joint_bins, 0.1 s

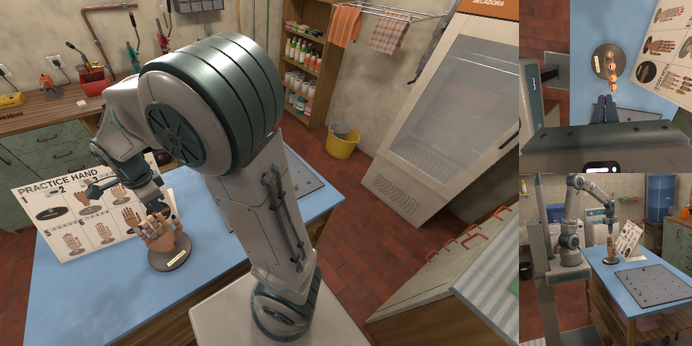R joints -34 11 -6 116 1 53 -77, 422 194 277, 1 -1 -100, 97 24 0, 2. Torso joints 606. Base. Camera -8 109 776, 58 -35 -74, -51 -86 0

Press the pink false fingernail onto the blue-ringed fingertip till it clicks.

125 132 130 125 126 127 133 0 128 128 128 128
